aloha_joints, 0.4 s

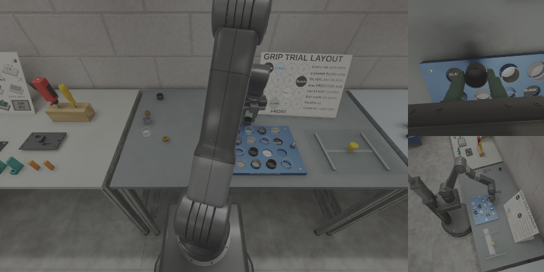R joints 16 42 86 1 52 -17, 531 -203 78, 1 1 -100, 0 -100 -1, 38. Torso joints 451. Base. Head 0 49. Camera -90 -1 670, 66 0 -75, 0 -100 0
[0.283, 0.739, 1.493, 0.011, 0.903, -0.290, 0.35, 0.451, 0.000, 0.000, 0.000, -0.001, 0.851]

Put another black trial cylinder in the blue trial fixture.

[0.484, 0.735, 1.512, 0.005, 0.891, -0.487, 0.31, 0.451, 0.000, 0.000, 0.000, -0.003, 0.850]
